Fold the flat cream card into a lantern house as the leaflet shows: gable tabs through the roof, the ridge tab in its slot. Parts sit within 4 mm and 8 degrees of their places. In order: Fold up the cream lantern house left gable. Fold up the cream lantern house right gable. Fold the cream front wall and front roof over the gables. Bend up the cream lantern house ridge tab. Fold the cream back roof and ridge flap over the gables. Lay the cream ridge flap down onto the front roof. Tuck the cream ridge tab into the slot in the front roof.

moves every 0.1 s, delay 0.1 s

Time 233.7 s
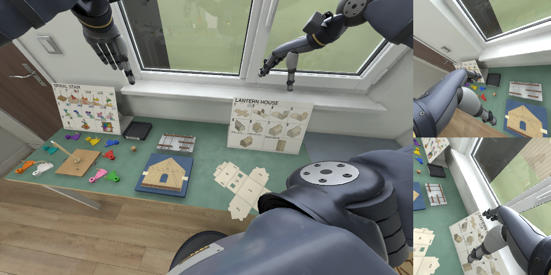C549 R562554366500600499448501586096t515488623i521606624m504606625r487607622l472604602e625519283 L446543356500600500552500414096t515512623i521394624m504394625r487393622l472396602e412517271

B526501521
R504499496 L504497496 B513501511
R504499497 L504498497 B503500500
B499500492
B499500484
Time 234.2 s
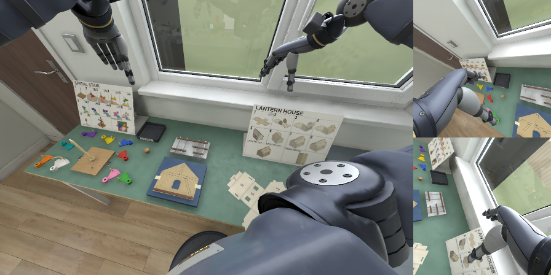C549 R563554366500600499448501586096t515488623i521606624m504606625r487607622l472604602e625519284 L446543356500600500552500414096t515512623i521394624m504394625r487393622l472396602e413517271

B500500476
R499501501 L499501502 B500500468
L500500502 B500500461
R502499499 L502499500 B500500454
B500500447
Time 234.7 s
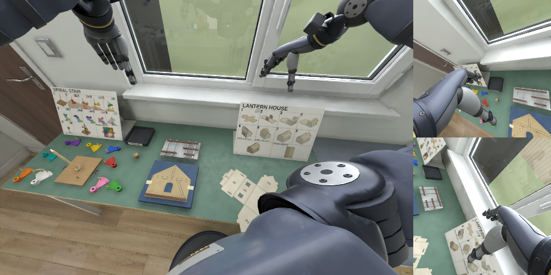C549 R563554366500600499448501586096t515488623i521606624m504606625r487607622l472604602e625519284 L446543356500600500552500414096t515512623i521394624m504394625r487393622l472396602e413517272

B500500441
L500500500 B500500436
R500500500 B500500432
L501500500 B500500428
B500500424
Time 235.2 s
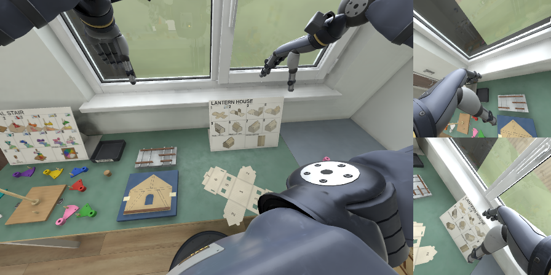C549 R563554366500600500448500586096t515488623i521606624m504606625r487607622l472604602e625519284 L446543356500600500552500414096t515512623i521394624m504394625r487393622l472396602e413517272

B500500421
B500500419
B500500419
B500500419
B500500419
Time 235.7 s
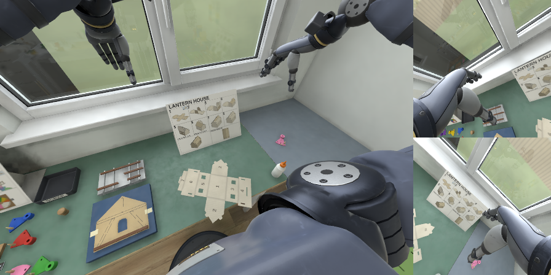C549 R563554366500600500448500586096t515488623i521606624m504606625r487607622l472604602e625519284 L447543356500600500552500414096t515512623i521394624m504394625r487393622l472396602e413517272

B500500420
B500500423
B500500427
B500500430
B500500435
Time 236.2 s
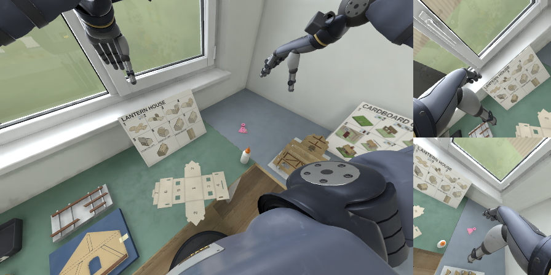C549 R563554366500600500448500586096t515488623i521606624m504606625r487607622l472604602e625519284 L447543356500600500552500414096t515512623i521394624m504394625r487393622l472396602e413517272

B500500440
B500500446
B500500452
L498500499 B500500459
B500500466
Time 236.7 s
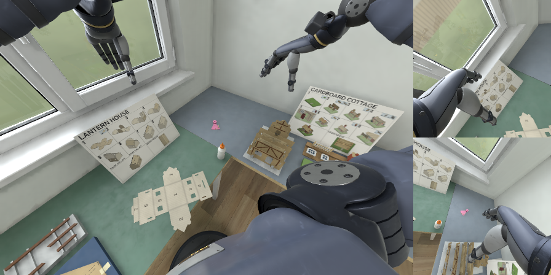C549 R563554366500600500448500586096t515488623i521606624m504606625r487607622l472604602e625519284 L447542356500600500552500414096t515512623i521394624m504394625r487393622l472396602e413517272

R498500500 B500501474
B500501482
B500501490
R498499500 L498500499
hold
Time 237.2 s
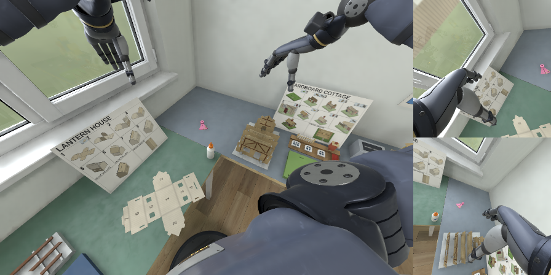C549 R563554366500600500448500586096t515488623i521606624m504606625r487607622l472604602e625519284 L446542356500600500552500414096t515512623i521394624m504394625r487393622l472396602e412517272

hold
hold
hold
B500500500
Ri499500500m500496500
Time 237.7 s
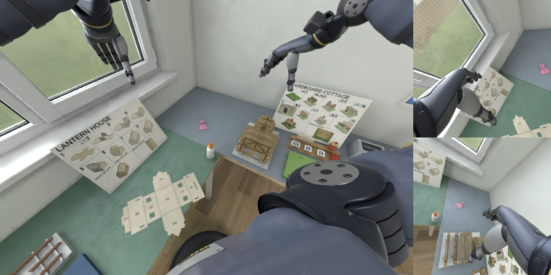C549 R563554366500600500448500586096t515488623i521606624m504606625r487607622l472604602e625519284 L446543356500600500552500414096t515512623i521394624m504394625r487393622l472396602e412517272

Ri497500500m500476497r500484501l500495502
Ri496500500m501450480r500456492l502471507
Ri496500500m502447456r502439465l506443491
Ri497500500m502468458r503455448l507443463
Rm501489476l504470455
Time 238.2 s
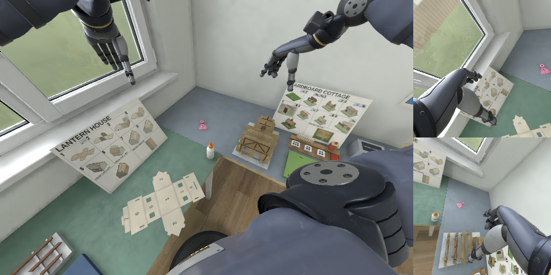C549 R563554366500600500448500586077t515488623i517605624m505554602r488558610l474569608e625519284 L446543356500600500552500414096t515512623i521394624m504394625r487393622l472396602e412517272

Rl500494469
Rm500499495l500500491
Rt500502501i500498501r500501496l501500496 L500501500500500499500t500498501i500502501m500502500r500503500l500502501
R499508499500498500500t500510501i500489501 L507509499498501492500t500497501m500501500r500505500l500503502
R497519497500496500500t500512501i500488501 L517521497496503482500t500485503i500507502m500504500
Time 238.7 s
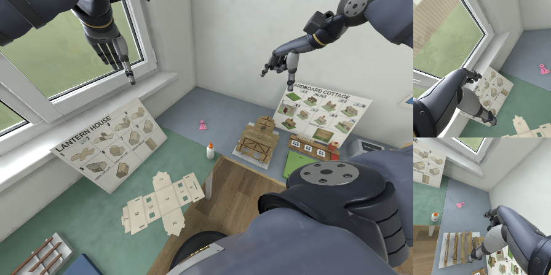C549 R563554366500600500448500586071t515488623i515604624m506544575r490540569l479538562e625519284 L446543356500600500552500414096t515511623i521395624m504394625r487394622l472396603e412517272

R494531495500494501500t500513501i500488496r500500499 L528530494494504469500t500497501i500502501m500501500
R491541492500492501500i500489488 L537532490492502457500t500487502i500507501m500504500
R489545489501491500500i501488483 L538524487490499452500t500505499i500499500m500502500
R487545487501491500500t500501497i500495490 L534512486489496452500
R486543484501491501500t500505493i500497494 L527500488487493453500
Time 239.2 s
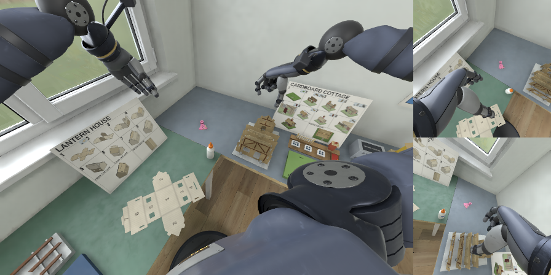C549 R559572363499600500438500578043t515504625i516581614m506544575r490540566l479539560e627523283 L465556351559580488536460415085t515500626i521402626m504399625r487398622l472399604e403537273

R485542483500491501500t501510485 L520492490485490453500
R483541482500491500500t500510484 L510486495484487454500
R480540480500491500500t500508497i501495498m500500499r500500499l500501499 L500483499482485456500
R479538478501491501500t499496504i500500499m500500499r499500500 L489483504481484457500
R478536477501491501500t500500498i500501500m501500500r499500500 L481485508479482458500
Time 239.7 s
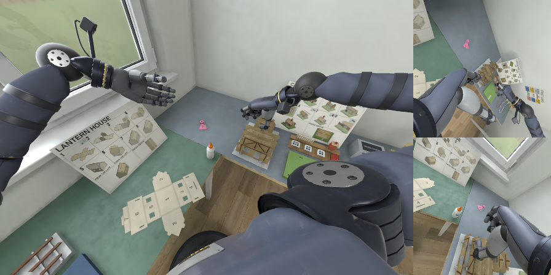C549 R551593354498600500426499568030t516515609i516577608m506544574r490540566l479539560e626526287 L475550347599511492503425434094t515507624i521399626m504399625r487398622l472399604e397563267

R477535476500491501500t500506495i501496499m500500499r500500499l500500499 L472489511477481460500
R476534475500491500500t500514494i501489497m500500497r500500497l500500497 L464495513476481462500
R475532474500491500500t500497499i500502501m500500501r501500500l500500501 L458505515475480463500
R474531473501490501500t500495498m500500502 L453514515474480464500
R474530472501490501500i499507502r500500502l500500502 L450524513472480465500
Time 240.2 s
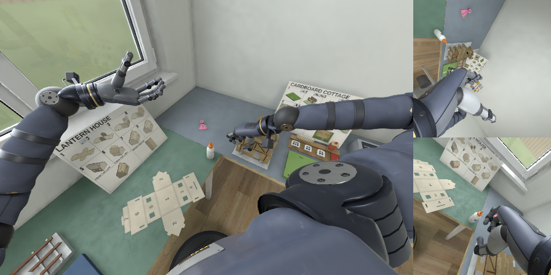C549 R537615339497600500415497552019t516523608i517570606m506544572r490540564l478539558e625533298 L457542356570442542454419464094t515508624i521399626m504399625r487398622l472399604e393581255

R473528472500491501500 L449533510470480466500
R472526471500491500500 L450544505469480467500
R472526471501491500500l501500500 L452552500469480469500
R473524471501491501500 L458556493470482472500
R474521472501492501500 L464558488471484474500
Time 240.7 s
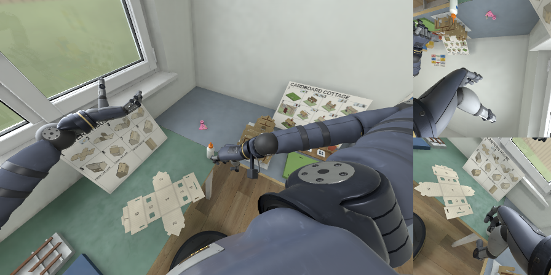C549 R522631324496600500407496536029t516517607i516577608m506544574r490540566l478539560e620551311 L428563362507456589420444479094t515508624i521399626m504399625r487398622l472399604e383581238

R475519474500492500500 L471558483472485475500
R475519475500492500500 L476557478472486478500
R475519474501492501500 L479560474472486479500
R472519471501492501500 L485564467471486479500
R470519469500491500500e469541511 L490566459469487478500
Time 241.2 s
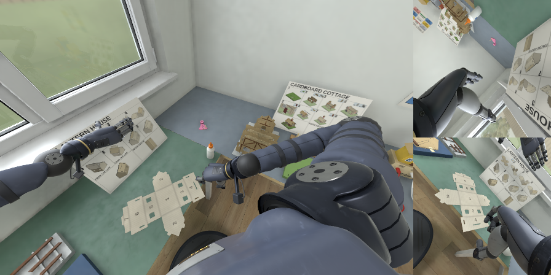C549 R509641310495600500403495522029t516517607i516577608m506544574r490540566l479539560e609572320 L412593354474506596407471476094t515508624i521399626m504399625r487398622l472399604e375555232

R469519468500491500500e466540509 L497564454468488478500
R469519468500491501500e465540504 L503561450468488479500
R469519468500491501500e464538500 L509556446469489480500
R470518468501491501500e463535498 L515552443469489480500
R469518467501493501500 L521548441469490480500
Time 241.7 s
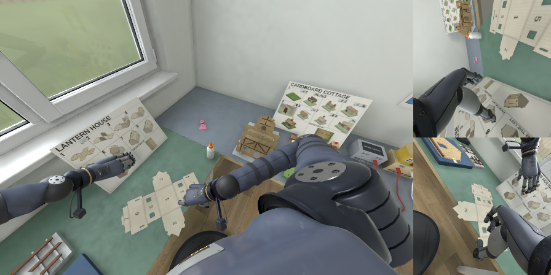C549 R490653291494600500400494504029t516517607i516577608m506544574r490540566l479539560e590594324 L410634325470573562408494462094t515508624i521399626m504399625r487398622l472399604e375545233

R471517469500496500500 L523541443471492481500
R478513477500498500500 L519528457477494486500e503503509
R485510485 L516519470484496490500e501506504
R489509488 L515515475487497492500e500507502
R490509488 L515514478488497493500e501509504
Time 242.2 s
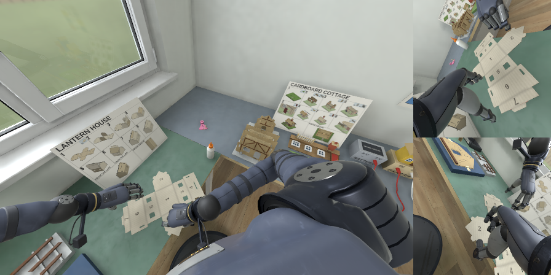C549 R477661277493600500400493496029t516517607i516577608m506544574r490540566l479539560e574609319 L421654297491598518413501450094t515508624i521399626m504399625r487398622l472399604e376545237

R491510490 L515516481489498494500
R493510493 L513514486492498495500
R497506497 L507507494496499497500
hold
hold
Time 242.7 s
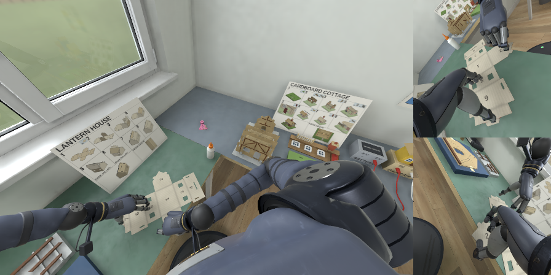C549 R472666272493600500400493496029t516517607i516577608m506544574r490540566l479539560e569614315 L428662287501600500415501447094t515508624i521399626m504399625r487398622l472399604e377551239

hold
R500500500 L499506501
R500502500 L499512502
R500503500 L500514501
R501503500499500500500 L500511500
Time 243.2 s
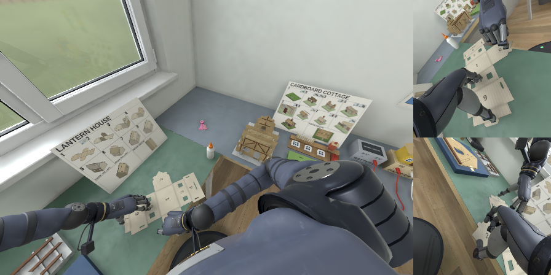C549 R472667272493600500400493496029t516517607i516577608m506544574r490540566l479539560e569614315 L428664287501600500415501447094t515508624i521399626m504399625r487398622l472399604e377553239

R501502500 L500508500
R501502500 L500506499
L499506499
hold
Lm500499501
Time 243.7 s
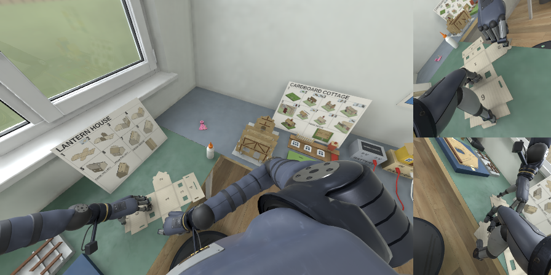C549 R473668273493600499400493496029t516517607i516577608m506544574r490540566l479539560e569614315 L428667288502600501415502447094t515508624i521399626m504399624r487398622l472399604e377557239

hold
R499500501
R499503501 L499507499t500499500m499498502
R498505502
R498506501 L499507499499500501500t500498500
R499506501500500499500
R500506501
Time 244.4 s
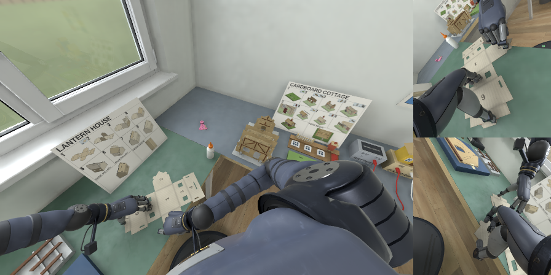C549 R472670273493600500400493496029t516517607i516577608m506544574r490540566l479539560e569615315 L428667288502600502415503447094t515509624i521399626m504399625r487398622l472399604e377557239

R499505501
R497503501 Lt499497501
R496501502 Lm499497501
R494500503
R494500503i500501500 Lt499497501m498497501
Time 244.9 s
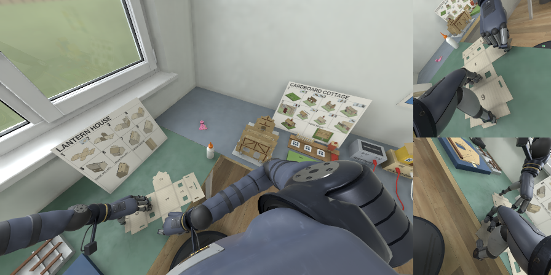C549 R472672273494600500400494496029t516517607i516577607m506544574r490540566l479539560e568615315 L428667288502600502415503447095t515509624i521399626m504399625r487398622l472399604e377557238

R496500502 Lt499497501
R497499502
R497498502 L499508500t500497501m499496501
R497497502 Li500498500m499498501
R498494502500500502500 Lt500494501i500501500m500500501
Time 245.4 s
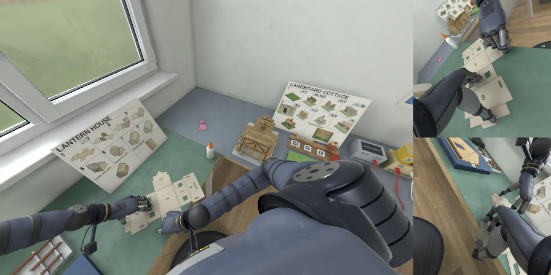C549 R470671274494600500400494496030t516515607i516578607m506544574r490540566l479539560e567615315 L428667288502600502415503447094t515508624i521399626m504400625r487398622l472399604e376557238

R498490502500500504500t499502499 Lt500490502i500503501m500502500
R498487503500500505500
R497484504500500506500 Lt500492502m500501501
R497482506500500509500e511494504 Lt500494501i499500500m500501501
R496480508499500511500 Lt500496501i500499500
